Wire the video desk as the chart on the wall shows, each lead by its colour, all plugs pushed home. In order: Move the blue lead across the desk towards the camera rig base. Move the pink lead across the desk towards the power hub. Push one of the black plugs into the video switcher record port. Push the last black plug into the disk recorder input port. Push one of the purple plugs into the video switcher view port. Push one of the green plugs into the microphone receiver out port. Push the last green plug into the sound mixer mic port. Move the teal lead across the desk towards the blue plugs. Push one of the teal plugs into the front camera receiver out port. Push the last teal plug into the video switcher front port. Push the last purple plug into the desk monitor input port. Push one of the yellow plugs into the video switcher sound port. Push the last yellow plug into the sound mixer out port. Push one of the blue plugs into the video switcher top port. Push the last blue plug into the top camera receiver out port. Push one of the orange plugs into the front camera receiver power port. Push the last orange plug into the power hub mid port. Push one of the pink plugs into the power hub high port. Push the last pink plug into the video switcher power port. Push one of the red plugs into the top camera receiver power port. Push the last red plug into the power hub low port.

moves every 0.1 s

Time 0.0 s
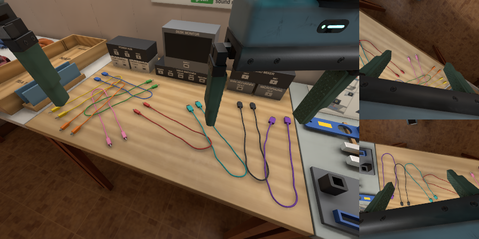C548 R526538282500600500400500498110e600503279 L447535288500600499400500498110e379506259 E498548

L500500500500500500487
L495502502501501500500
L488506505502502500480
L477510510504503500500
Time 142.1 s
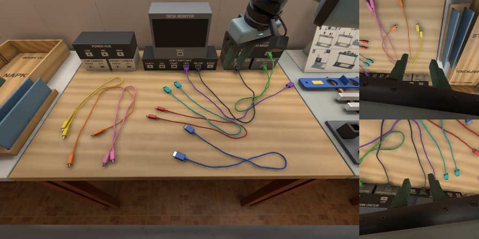C553 R539568350489596524410500457037e600515284 L404552313507597525404500527045e358531242 E500553

R448522531509497505500e463515521
R445523533509497505500e458517520
R444523533510497505500e456518517
R445523531510497505500e456521514
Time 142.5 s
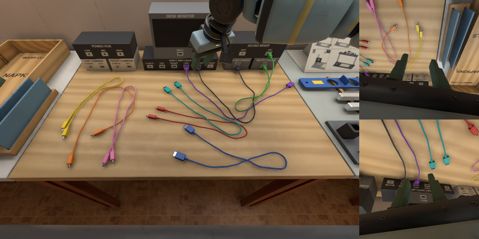C553 R516577364482592535412500453037e582522293 L404552313507597525404500527045e358531242 E500553

R453524526508497505500e461522511
R464524521507497504500e468521507
R481523512e483517503
R494520504502500501500e494512502
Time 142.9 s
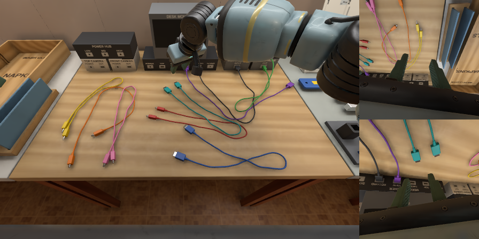C553 R500588373476587543413500450037e568531297 L404552313507597525404500527045e358531242 E500553

R500513501e501507500
hold
R500500500
hold
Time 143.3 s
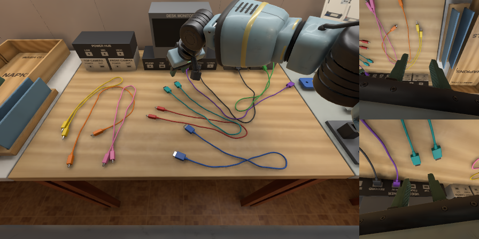C553 R500591374476587543413500450037e568533297 L404552313507597525404500527045e358531242 E500553

R501502500
R501509499500499500500
R502517498
R502525498500499500500
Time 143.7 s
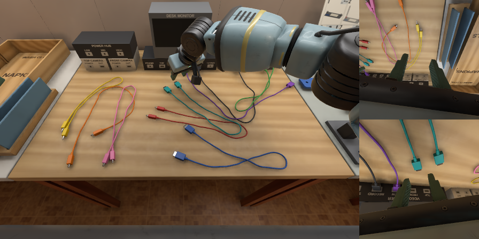C553 R501596373475587543414500449037e569535297 L404552313507597525404500528045e358531242 E500553

R502528498500499501500
R501525498
R500518499e497507501
R500510500
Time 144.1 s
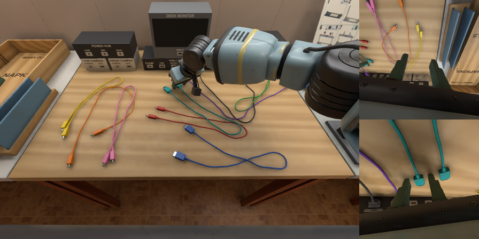C553 R501606372474587543414500449037e569540297 L404552313507597525404500527045e358531242 E500553

R500502500500500500463
hold
R500500500
hold
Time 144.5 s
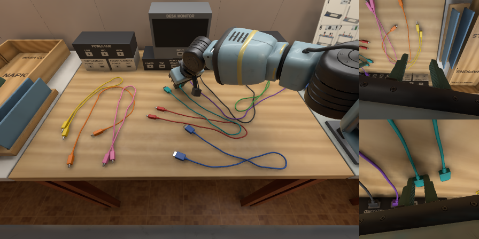C553 R501606372474587543414500449019e569540297 L404552313507597525404500527045e358531242 E500553

R500499500
R500491500
R500481500
R500470497500501500500
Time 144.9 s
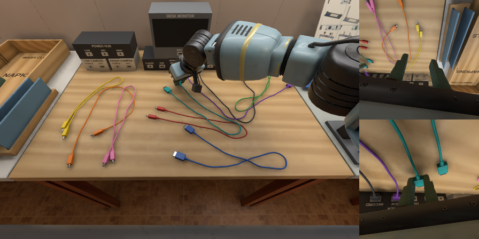C553 R501600372474587543414500449019e569538297 L404552313507597525404500527045e358531242 E500553

R501463490500504499500
R502461478500510500500e512465496
R504467466500515500500
R506476455500520500500
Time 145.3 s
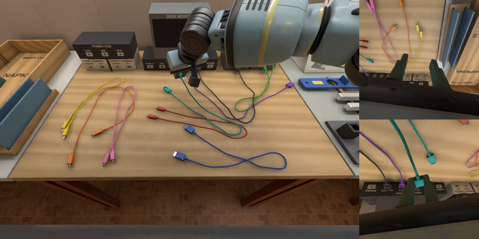C553 R502585361482586547407500464019e575525295 L404552313507597525404500528045e358531242 E500553

R507485449499523499500
R506490450499522499500e501475493
R505492456500520500500e497479494
R504495467500515500500e496486496
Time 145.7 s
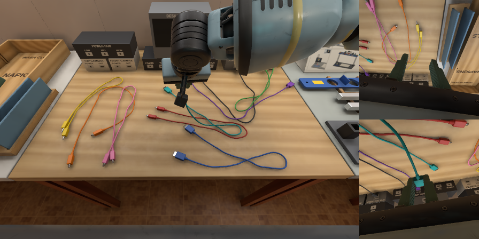C553 R504580341497586551400500495019e577514292 L404552313507597525404500528045e358531242 E500553

R503497478499510500500e495492498
R501499489499505500500
R500500496
hold
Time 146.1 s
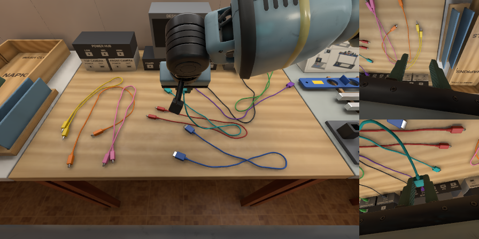C553 R505579336500587550400500501019e576512291 L404552313507597525404500527045e358531242 E500553

R500500500
hold
B502503500
B504507500
B507512500
B510517500
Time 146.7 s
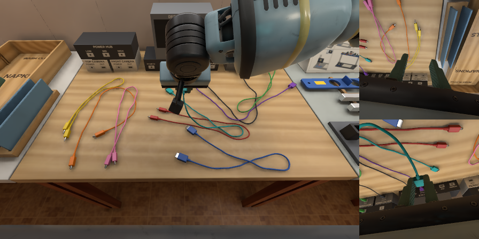C553 R504579336500587550400500501019e576512291 L404552313507597525404500527045e358531242 E500553

B513521500
B515525500
B517529500
B519532500
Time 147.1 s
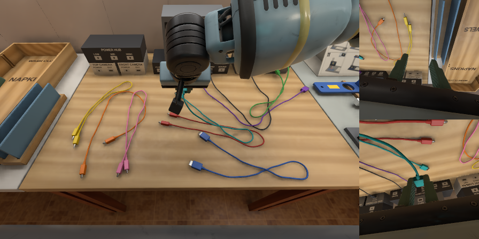C553 R504579336500587550400500501019e576512291 L404552313507597525404500527045e358531242 E500553

B521534500
B522535500
B522536500
B522536500
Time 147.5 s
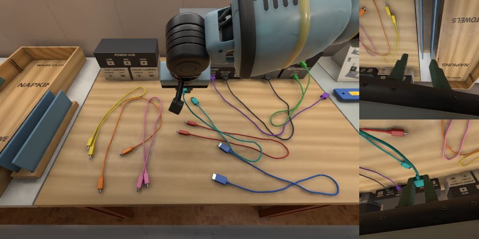C553 R505580336500587550400500501019e576512291 L404552313507597525404500527045e358531242 E500553

B522536500
B521536500
B520534500
B518531500
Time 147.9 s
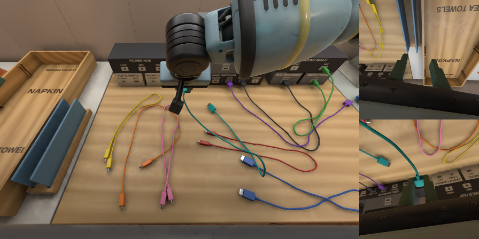C553 R505580336500587550400500501019e576512291 L404552313507597525404500527045e359531242 E500553

B517528500
B515524500
B512520500
B509516500
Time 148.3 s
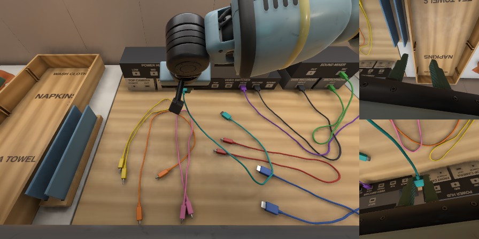C553 R505580336501587550400500501019e576512291 L404552313507597525404500528045e359531242 E500553

B507511500
B504506500
hold
hold
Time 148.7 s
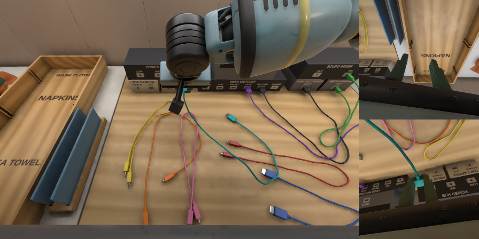C553 R505580336501587550400500501019e576512291 L404552313507597525404500528045e359531242 E500553

hold
hold
hold
R499507504
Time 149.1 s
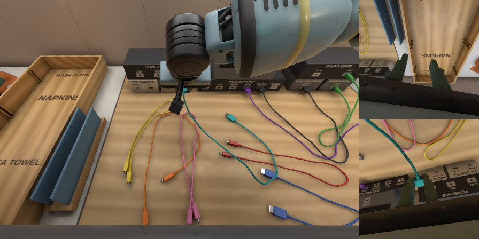C553 R505580336500587550400500501019e576512291 L404552313507597525404500527045e358531242 E500553

R497515509
R496524515
R494530518
R495532520e486520507
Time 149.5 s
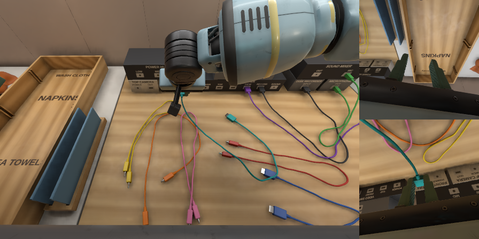C553 R503589342501587550400500501019e573519294 L404552313507597525404500527045e358531242 E500553

R496529520
R498522517
R500514513
R500507507
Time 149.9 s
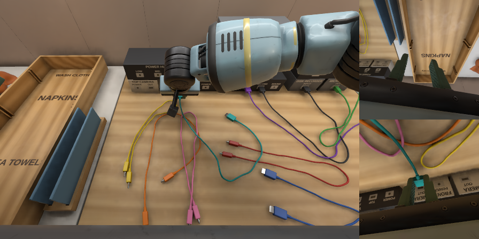C553 R502599350501587550400500501019e569525296 L404551313507597525404500527045e358531242 E500553

hold
hold
hold
R503502508
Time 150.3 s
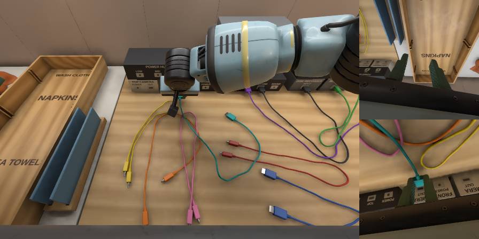C553 R502600350500587550400500501019e569526296 L404551313507597525404500528045e358531242 E500553

R505505515501500500500
R505505516
R503503514
R501501513
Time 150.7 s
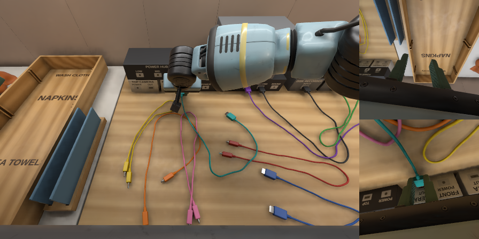C553 R504601357500586551400500501019e568529296 L404552313507597525404500527045e358531242 E500553

R500500511
R500499512e493501501
R500499514e494500500
R501500513
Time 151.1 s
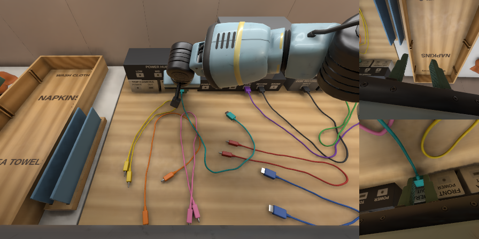C553 R504602360501587549400500501019e566530297 L404552313507596525404500527045e358531242 E500553

hold
hold
hold
R501500507508501500500
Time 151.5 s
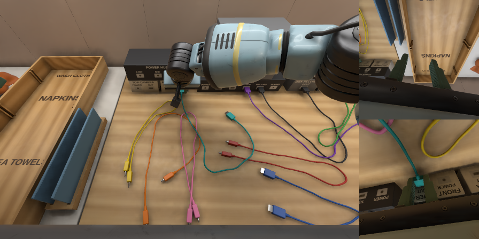C553 R504602360501587550400500501019e566530297 L404552313507596525404500527045e358531243 E500553

R501501505512501500500
R500500508509500500500
R500499512
R500499514503501500500
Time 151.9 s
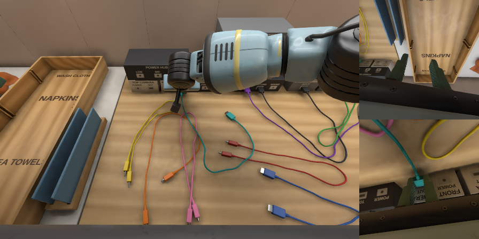C553 R504603361501583556400501501019e566530297 L404552313507596525404500527045e358531243 E500553

R501499515
R501499515
hold
hold
R501499510
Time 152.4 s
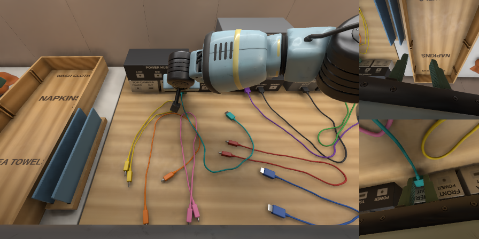C553 R504603361501583556400501501019e566530297 L404552313507596525404500527045e358531243 E500553

R501499504
R500499498e503495499
R500498492e502493499
R499496486498500500500e502494500
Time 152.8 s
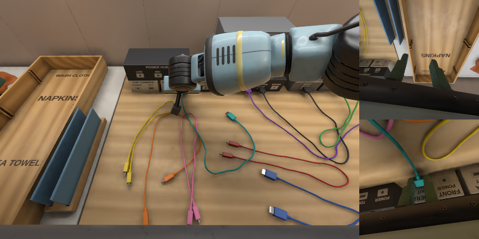C554 R504602358501581559400500501019e568529296 L404552313507597525404500528045e358531241 E500553

R497494482494500500500e501492498
R495492483493500500500e500494499
R496494490493500500500e500497499
R498499496e500500500
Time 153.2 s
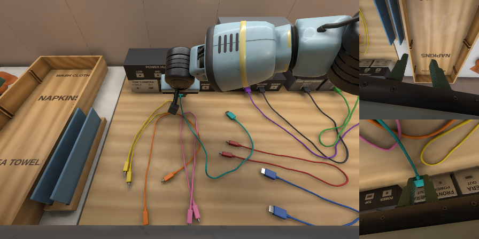C553 R502600353501586550400500501019e568526296 L404552313507597525404500527045e358531242 E500553

Re498499500
hold
hold
R503504506
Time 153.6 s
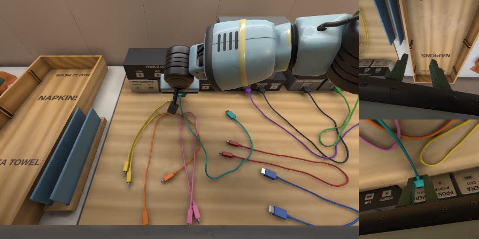C553 R502600353501586550400500501019e567526296 L404552313507597525404500527045e358531242 E500553

R506508512
R505507514
R502502513
R499499513
